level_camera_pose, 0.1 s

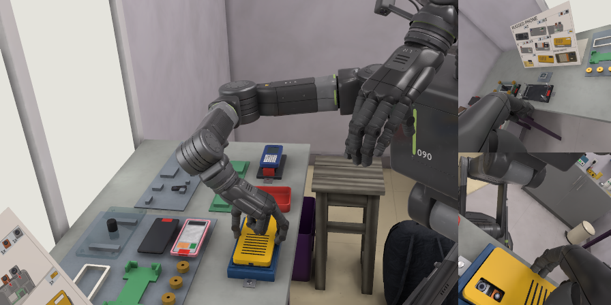R 17 616 843, 0 100 0, 97 0 -22, 69, tips 15 4 125, 24 88 125, 7 89 125, -11 43 56, -22 41 51. L 199 318 644, 0 100 0, 84 0 55, 96, tips 15 12 123, 21 -106 124, 4 -106 125, -13 -107 122, -28 -104 102. Base. Camera 660, -3 45 89, 100 7 0
R504654461500600500597500478069t500500500i500500500m500500500r500500500l500500500 L550579411500600500584500555096t500500500i500500500m500500500r500500500l500500500 B500500500

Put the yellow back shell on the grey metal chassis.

R504655461500600500597500478067t500499500i500501500m500501500
